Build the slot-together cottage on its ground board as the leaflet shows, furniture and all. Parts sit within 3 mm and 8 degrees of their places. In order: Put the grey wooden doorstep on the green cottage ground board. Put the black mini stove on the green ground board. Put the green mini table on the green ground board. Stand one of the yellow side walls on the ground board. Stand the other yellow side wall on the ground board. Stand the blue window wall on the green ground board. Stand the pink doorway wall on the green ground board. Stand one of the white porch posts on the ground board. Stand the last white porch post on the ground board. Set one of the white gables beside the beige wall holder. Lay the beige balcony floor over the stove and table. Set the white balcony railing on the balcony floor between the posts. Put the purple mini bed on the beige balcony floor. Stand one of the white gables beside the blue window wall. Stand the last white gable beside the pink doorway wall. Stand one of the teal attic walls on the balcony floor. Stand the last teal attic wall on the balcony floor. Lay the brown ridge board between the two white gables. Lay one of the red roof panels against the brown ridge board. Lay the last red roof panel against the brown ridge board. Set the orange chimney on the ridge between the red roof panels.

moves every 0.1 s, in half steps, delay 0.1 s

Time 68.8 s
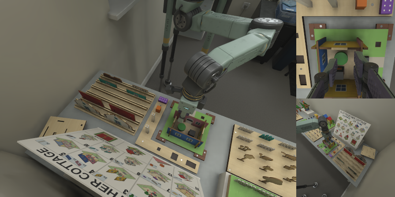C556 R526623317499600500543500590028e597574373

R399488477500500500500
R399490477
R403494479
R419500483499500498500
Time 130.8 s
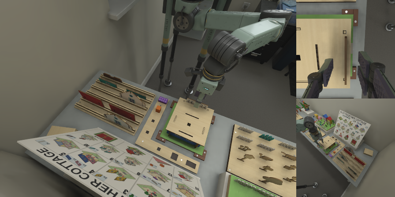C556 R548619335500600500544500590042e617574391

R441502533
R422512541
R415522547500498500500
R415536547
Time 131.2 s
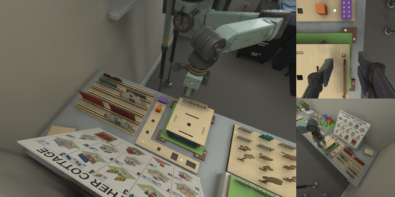C556 R534621342500600500544500590042e612573386

R419548541
R430558535
R439564530498500501500
R460560520
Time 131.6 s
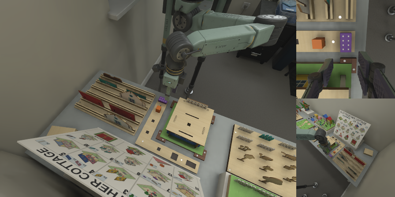C556 R519633350500600500543500590042e605575378

R482544510
R497528503
R500512500
hold
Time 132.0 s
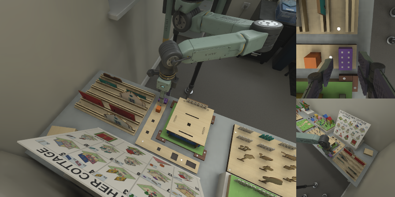C556 R516640351500600500543500590042e604578376

hold
R500512500501500502500
R500522500
R500526500
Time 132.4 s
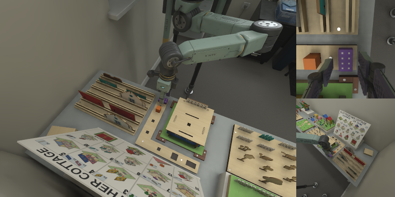C556 R516642351499600500543500590042e604579376

R500520500
hold
R500504500
hold
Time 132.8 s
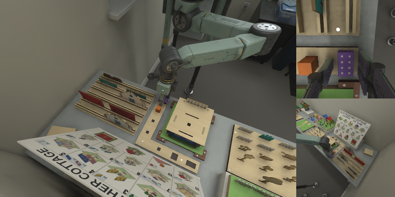C556 R516645351499600500543500590042e604580376

hold
R500500500500500500460
R500500500500500500460
R500500500500500500460
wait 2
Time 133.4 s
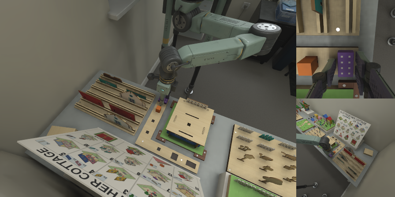C556 R516645351499600500543500590026e604580376

hold
hold
hold
R500496500
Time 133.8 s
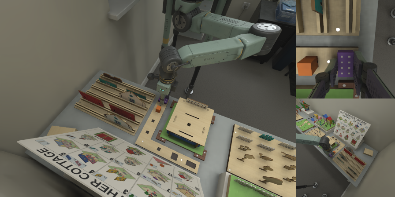C556 R516645351499600500543500590025e604580376

R499480498
R502460493
R508436472
R516422450
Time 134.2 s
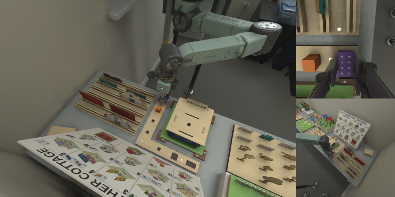C556 R517639350499600500543500590025e604577377

R523416434
R531422428
R542438419
R552458413
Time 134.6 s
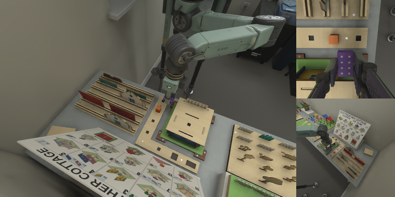C556 R522622337499600501543500590025e603572378

R559480408
R560496409
R553506423
R541512440
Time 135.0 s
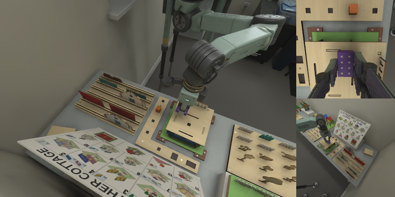C556 R534618318499600501543500590025e601573376

R523518465499502498500
R509522485
hold
R500506500
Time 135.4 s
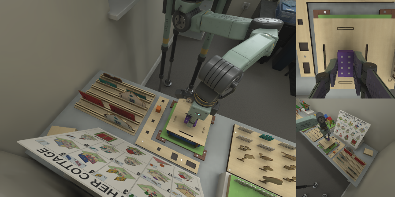C556 R538622312499600501544500590025e601575375

hold
hold
R500508500
R501512502
R501512502
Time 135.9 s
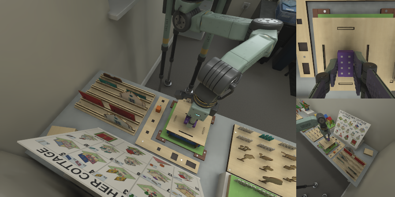C556 R538623312499600500544500590025e601575375

R500510500
R500508500
R500506500
R500506500
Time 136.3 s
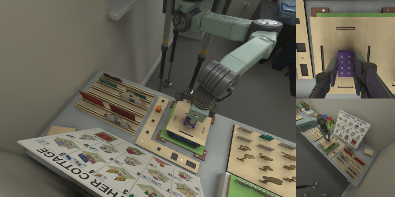C556 R539625312499600501544500590025e602576375

R500506500
R500506500
R500506500
hold
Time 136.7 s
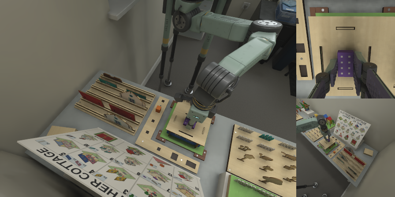C556 R539626312499600500544500590025e602577375

R500504500
R500504500500498500500
hold
hold
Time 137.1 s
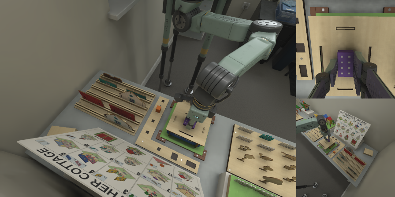C556 R539626312499600500543500590025e602577375

R500504500500500500511
hold
hold
hold
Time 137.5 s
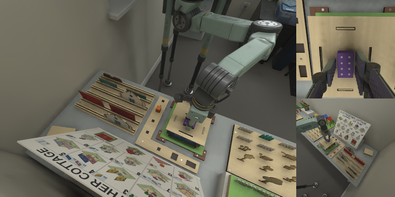C556 R539627312499600500544500590036e602577376

R500496500
R500482500
R494466502
R466462510
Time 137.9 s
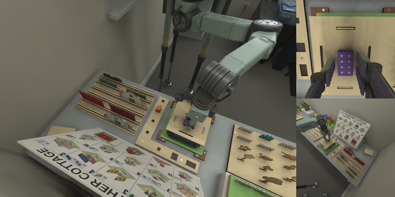C556 R538623312499600500543501590036e602575376

R434468521
R407480525
R393490524
R386496519
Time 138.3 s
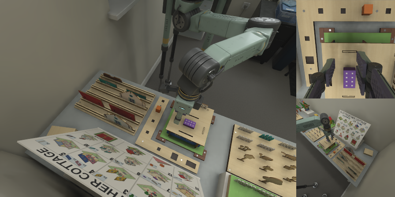C556 R521618316499600500544500590036e592572370

R385498515
R384498510
R386496506500498500500
R384494505
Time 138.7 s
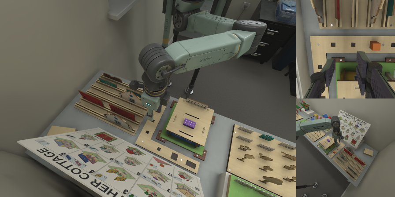C556 R497618319500600500543500590036e575570363

R383494506
R383496506
R393498505
R414500503
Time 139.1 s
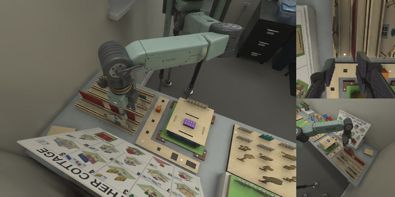C556 R473617320500600501543499590036e553570359

R439502501
R469510500
R490518500
R500516500
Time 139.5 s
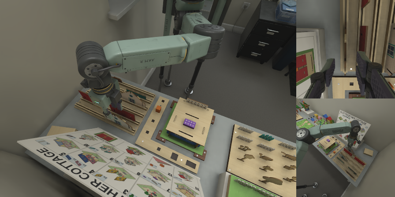C556 R464619320500600500543500590036e546571358

hold
hold
hold
R502512499499502498488
R502524499
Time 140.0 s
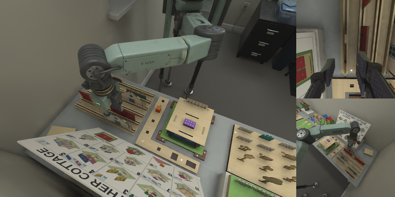C556 R465620320500600500543500590035e546571358

R500538500
R500540500
R500534500
R500524500
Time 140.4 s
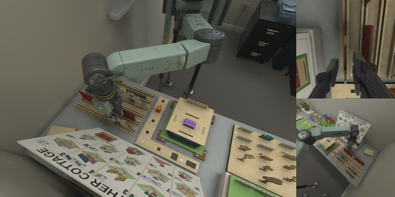C556 R465628320500600500543500590024e547575357

R500512500
hold
hold
hold
R500500500500500500476
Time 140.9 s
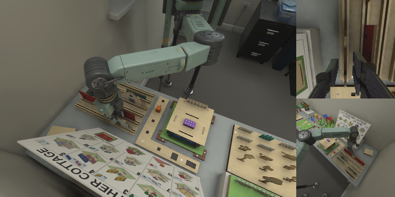C556 R465629320500600500543500590024e547576357

hold
hold
hold
hold
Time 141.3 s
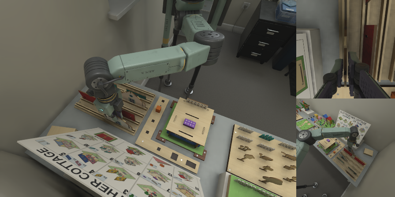C556 R465629320500600500543500590004e547576357

hold
hold
hold
R500488500
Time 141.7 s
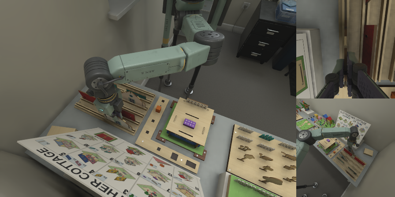C556 R465629320500600500543500590003e547576357

R500470500
R512454495
R532444489
R562444480
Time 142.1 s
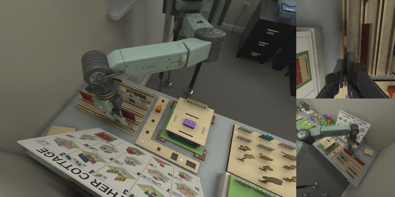C556 R468621319500600499543500590003e549572358

R586452473
R604464469
R607468469502502499500
R610472466
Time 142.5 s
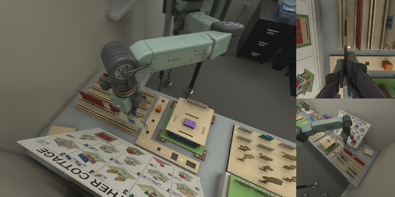C556 R488612313500600499544501590003e563568361

R608474468
R611478468
R612480472
R610484476
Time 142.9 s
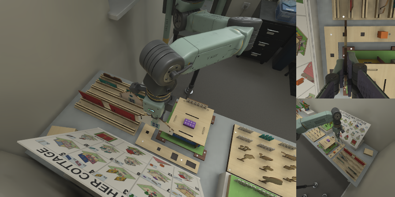C556 R510608307500600500544500590003e577567365

R611486478
R597490482
R577492486
R552500491
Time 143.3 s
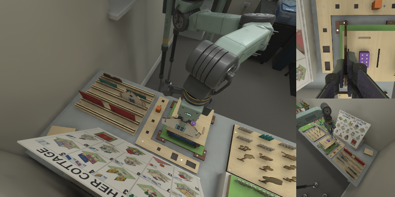C556 R531605303500600500544500590003e588566370

R525510495
R506514498
hold
hold
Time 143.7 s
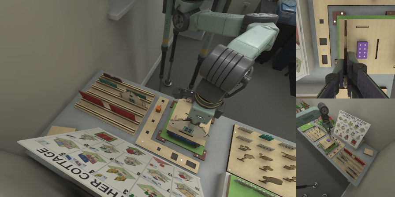C556 R534607302501600500544500590003e589567370

hold
R500508500
R500514500
R500514500
R500508500
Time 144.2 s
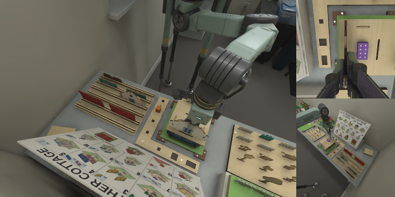C556 R534609302500600500544500590003e590568370

R500506500
R500506500
R500506500
R500506500
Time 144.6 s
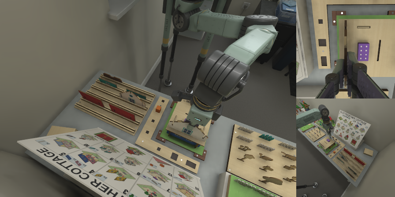C556 R534610302500600500544500590003e590569370

R500506500
R500506500
R500504500
R500504500
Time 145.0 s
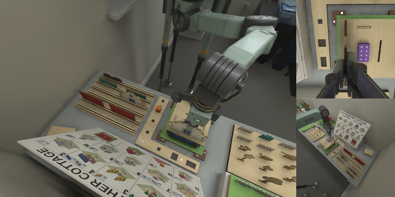C556 R534611302500600500544500590003e590569370

hold
hold
R500504500500500500518
hold
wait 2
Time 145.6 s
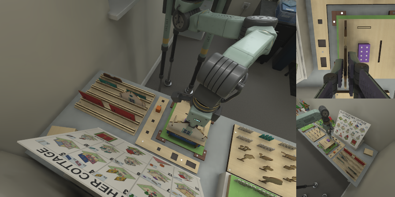C556 R534612302500600500544500590015e591570370

hold
hold
R500490500
R500474500
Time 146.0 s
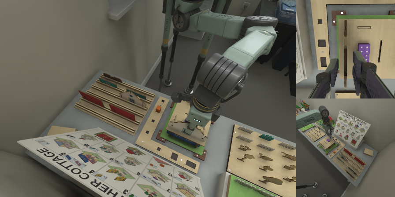C556 R534611302500600500544500590024e590569370

R500460500
R498454501
R495460504
R488474507
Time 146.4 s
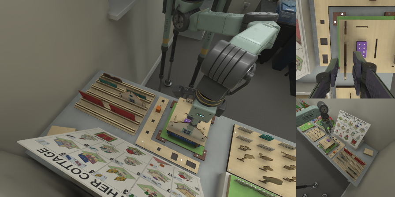C556 R534602303500600500544500590024e588565370

R468490518
R440504537
R421512552
R414514563
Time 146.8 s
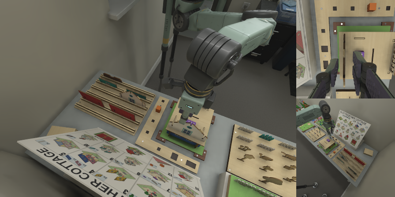C556 R523602309500600500544500590024e586564370

R415514567
R419514572
R421518573
R421522571
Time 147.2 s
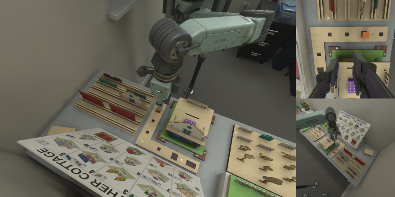C556 R506606324501600499544500590024e582563368

R421526568
R421530568501498502500
R422532569
R427532568
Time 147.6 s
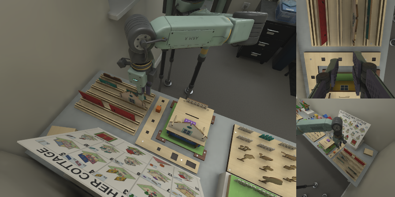C556 R489612338500600500543500590024e574563365

R436528561
R452524545
R472520526
R489522512
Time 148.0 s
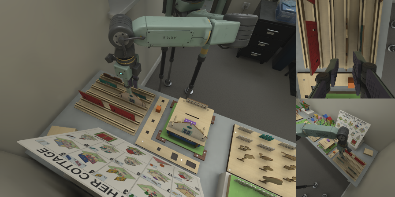C556 R479617348500600500543500590024e567564363

R498518504
R502510499
hold
hold
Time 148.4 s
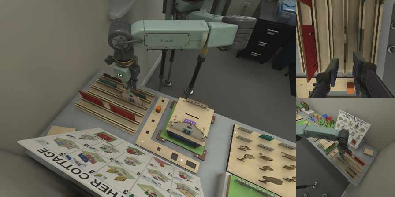C556 R479619348500600500543500590024e568565363

hold
R499512498
R499524498500502500500
R498538501
R500542500
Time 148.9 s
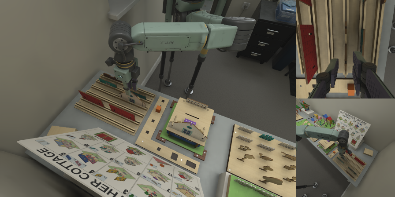C556 R478623348500600500544500590024e568567362

R500536500
R500524500
R500512500
hold
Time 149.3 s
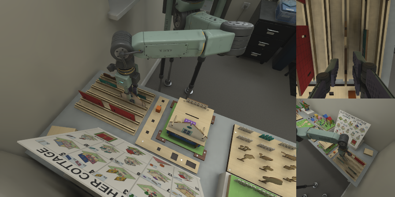C556 R478629348500600500544500590024e568570361

hold
R500500500500500500476
hold
hold
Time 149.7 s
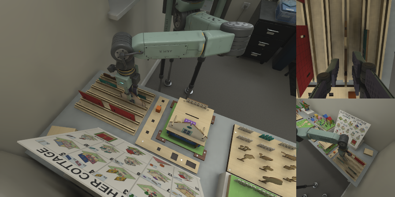C556 R478629348500600500544500590016e568570361

hold
hold
hold
hold
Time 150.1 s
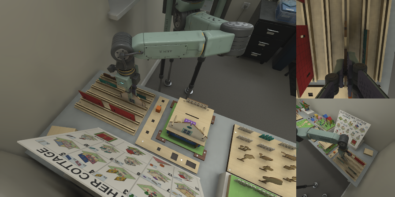C556 R478630348500600500544500590003e568570361

hold
R500496500
R500480500
R503462497
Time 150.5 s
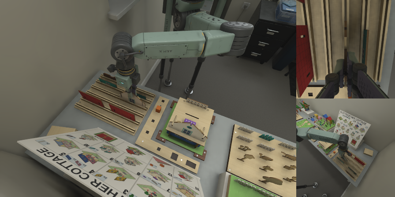C556 R478628348500600500544500590003e568569361

R520446489500500500500
R542438478
R569442467
R586452460
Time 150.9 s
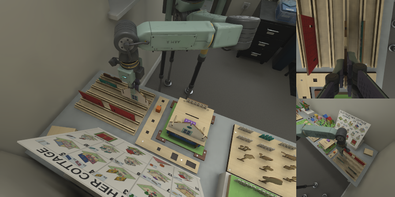C556 R486616344500600500544500590003e574565364

R598458455
R601464458
R602470460
R602474463
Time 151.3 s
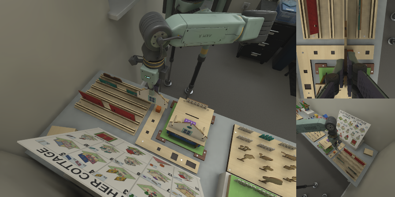C556 R507608336499600500544500590003e589564371

R606480459
R606486456
R604492456
R599496457
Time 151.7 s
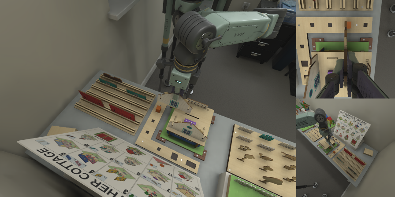C556 R529605327499600500544500590003e600566378

R584498464
R562502475
R531510487
R512516495
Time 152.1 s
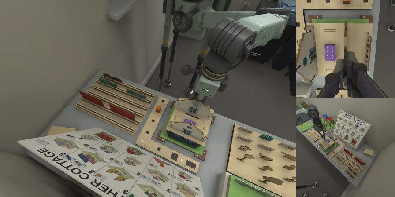C556 R542606321500600500544500590003e606568382

R502512499
hold
hold
R500506500
R500512500
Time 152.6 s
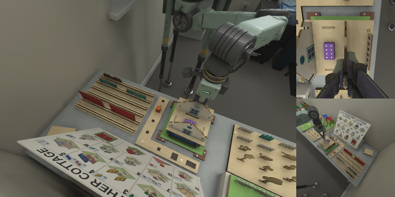C556 R543607321500600500544500590003e606569382

R502514499
R500510500
R500506500
R500504500
